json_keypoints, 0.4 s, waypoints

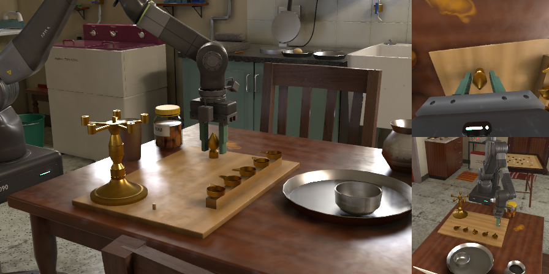R 571 272 789, 0 0 -100, 100 3 0, 42. Base. Camera 1293 -809 1181, -55 79 -27, 83 56 -2
{"arm": {"points": [570.4, 272.4, 908.8, 539.9, 271.7, 788.7, 601.6, 273.3, 788.9]}, "base": [0.0, 0.0, 0.000]}

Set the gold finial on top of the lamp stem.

{"arm": {"points": [570.5, 273.0, 911.8, 560.6, 272.6, 791.8, 580.6, 273.1, 791.8]}}
